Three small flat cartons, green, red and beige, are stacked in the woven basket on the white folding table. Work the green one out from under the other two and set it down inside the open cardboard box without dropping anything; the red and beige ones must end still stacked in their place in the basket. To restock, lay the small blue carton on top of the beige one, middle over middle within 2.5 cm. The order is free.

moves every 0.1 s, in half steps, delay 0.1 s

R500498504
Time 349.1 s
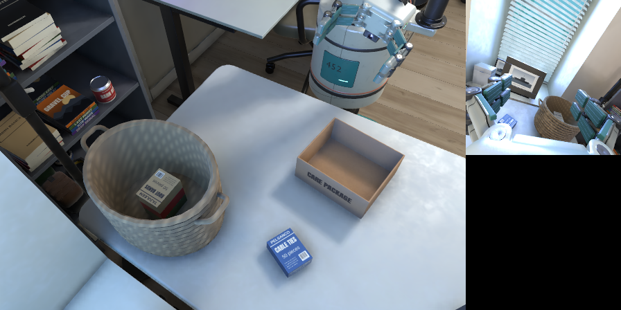C554 R540608376435507424425480563120e588526507

R500502504e499506497
R499516502e499520497
R499532502e500534496
R499498502e500504504
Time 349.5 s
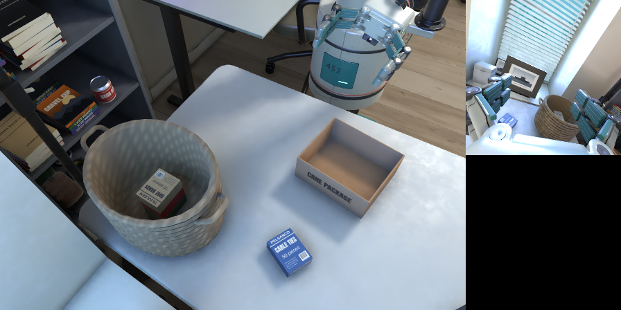C554 R540611376435507424425480563120e588528507

R500478504e499482502
hold
hold
hold
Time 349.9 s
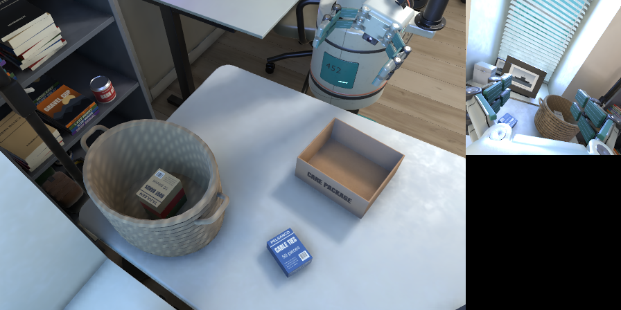C554 R541610376435507424425480563120e588528506

R497496505498500496474
R487494510488502481500
R473496516478504463500
R460500527466506444500
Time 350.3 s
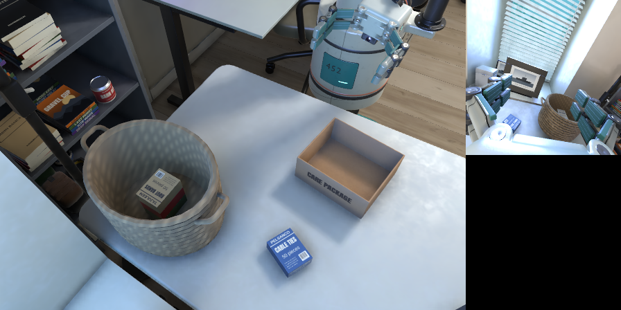C554 R538609378435510424424497565120e588528510

R450506532458508432500
R447510533455512425500
R447512533454516422500
R446514535454520422500
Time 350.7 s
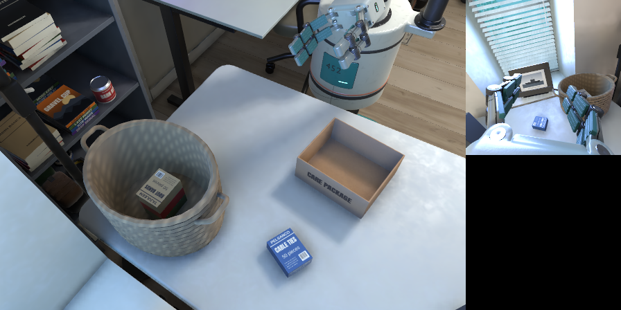C554 R528612383437519424440551562094e589528517

R446514535456520423500
R446514535457522424500
R446514535457526424500
R447514533457528424500
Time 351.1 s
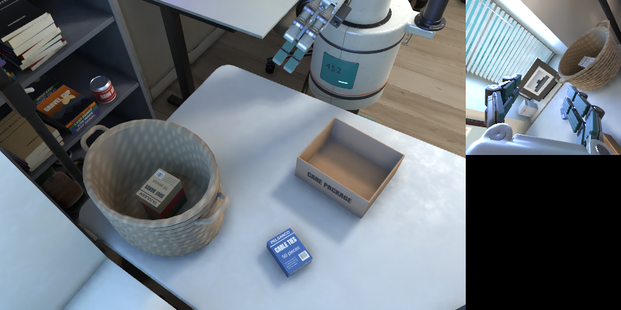C554 R515615390440530426493591542094e593529521

R446514530459530425500
R444516529460534424500
R444516526460536424500
R441518523461538426500
